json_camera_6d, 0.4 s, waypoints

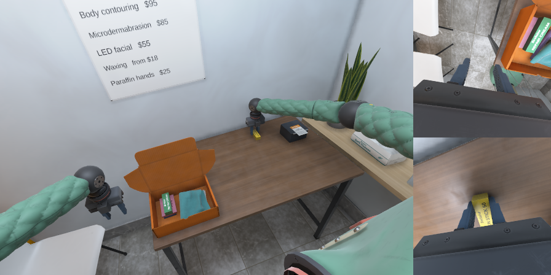R 319 -34 1302, 11 77 63, 97 -22 10, 29. L -347 292 752, 12 76 64, 95 -28 15, 50. Base. Camera 856, -12 -76 -64
{"right": {"position": [0.319, -0.034, 1.302], "rotation": [-0.218, -0.603, 0.767, 0.969, -0.224, 0.099], "gripper": 0.029}, "left": {"position": [-0.347, 0.292, 0.752], "rotation": [-0.293, -0.586, 0.756, 0.949, -0.277, 0.153], "gripper": 0.050}, "base": [0.000, 0.000, 0.000]}

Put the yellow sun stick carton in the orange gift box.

{"right": {"position": [0.318, -0.039, 1.291], "rotation": [-0.218, -0.603, 0.767, 0.969, -0.224, 0.099], "gripper": 0.027}, "left": {"position": [-0.347, 0.292, 0.752], "rotation": [-0.292, -0.586, 0.756, 0.949, -0.276, 0.153], "gripper": 0.050}, "base": [0.000, 0.000, 0.000]}
